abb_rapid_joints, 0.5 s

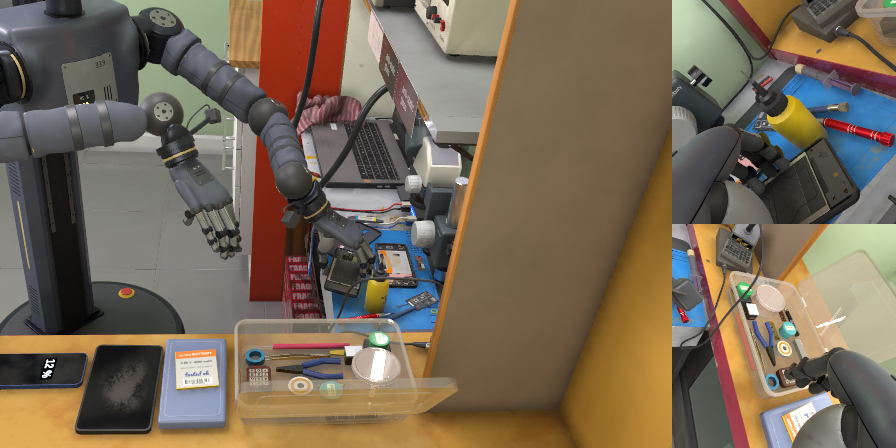R joints 99 36 -90 97 -115 77 -116, 615 -123 985, 0 0 -100, 100 0 0, 96, tips 15 -12 123, 21 106 124, 4 106 125, -13 107 122, -28 104 102. L joints 66 15 -65 63 22 -79 71, 727 141 818, 8 4 -100, -89 -45 -9, 60, tips 14 -13 124, 21 -86 126, 4 -89 126, -12 -77 121, -28 -80 109. Torso joints 611. Camera 1371 -853 1711, -47 69 -55, 78 61 10
T_ROB_R: MoveAbsJ [98.7,35.6,-89.7,97.1,-115.3,77.2,-115.7], vmax, fine, tool0;
T_ROB_R: g_MoveTo 96.0;
T_ROB_R: Set_thumb [14.9,-12.0,123.1];
T_ROB_R: Set_index [21.1,105.6,124.2];
T_ROB_R: Set_middle [3.9,106.3,125.3];
T_ROB_R: Set_ring [-12.6,106.7,121.6];
T_ROB_R: Set_little [-28.2,104.3,102.2];
T_ROB_L: MoveAbsJ [66.0,15.0,-64.9,63.1,21.9,-79.3,70.5], vmax, fine, tool0;
T_ROB_L: g_MoveTo 59.9;
T_ROB_L: Set_thumb [14.3,-12.8,124.3];
T_ROB_L: Set_index [20.7,-86.5,125.5];
T_ROB_L: Set_middle [3.6,-88.9,125.7];
T_ROB_L: Set_ring [-12.5,-77.4,121.3];
T_ROB_L: Set_little [-27.6,-80.4,109.2];
Set_torso [611.2];

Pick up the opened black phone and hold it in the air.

T_ROB_R: MoveAbsJ [96.3,35.5,-87.3,96.1,-112.2,76.9,-107.1], vmax, fine, tool0;
T_ROB_R: g_MoveTo 74.8;
T_ROB_R: Set_thumb [15.0,4.0,124.4];
T_ROB_R: Set_index [21.0,89.0,125.7];
T_ROB_R: Set_middle [4.0,90.3,125.3];
T_ROB_R: Set_ring [-12.5,90.5,121.7];
T_ROB_R: Set_little [-27.7,94.4,107.5];
T_ROB_L: MoveAbsJ [66.5,17.4,-66.3,67.1,24.0,-78.2,68.3], vmax, fine, tool0;
T_ROB_L: g_MoveTo 45.2;
T_ROB_L: Set_thumb [17.8,-48.3,115.4];
T_ROB_L: Set_index [20.2,-63.2,122.6];
T_ROB_L: Set_middle [4.0,-74.5,123.2];
T_ROB_L: Set_ring [-12.5,-76.4,121.3];
T_ROB_L: Set_little [-27.6,-80.5,109.2];
